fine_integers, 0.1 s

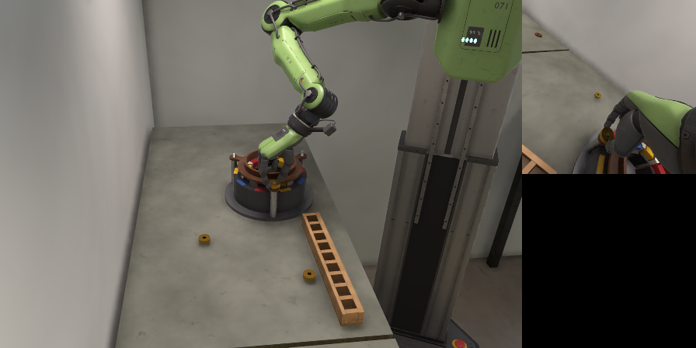R 258 -395 113, 3 0 -100, 56 -83 2, 8, tips 4 31 123, 20 63 125, 7 45 70, -10 42 62. Base. Camera 1228 -98 725, -82 -28 -50, -33 94 2
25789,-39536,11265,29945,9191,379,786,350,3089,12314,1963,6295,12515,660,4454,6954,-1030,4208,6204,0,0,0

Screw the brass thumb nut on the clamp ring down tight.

25615,-39488,11289,29974,9092,357,0,1852,4658,11882,1772,4886,12011,660,4451,6872,-1029,4207,6213,-17,0,-3
